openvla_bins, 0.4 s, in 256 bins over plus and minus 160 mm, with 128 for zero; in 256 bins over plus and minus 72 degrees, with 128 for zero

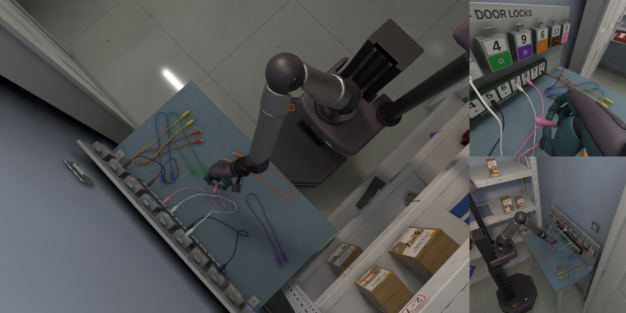R -69 111 1335, -16 61 78, -92 -39 12, 2, tips 17 34 106, 19 56 108, 7 45 62, -10 42 56, -22 41 51. Base. Camera 1497, 0 -15 -99

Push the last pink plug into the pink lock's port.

54 82 117 127 131 141 0 128 128 128 128 128 128 128 128 128 128 128 128 128 128 128 128 128 128
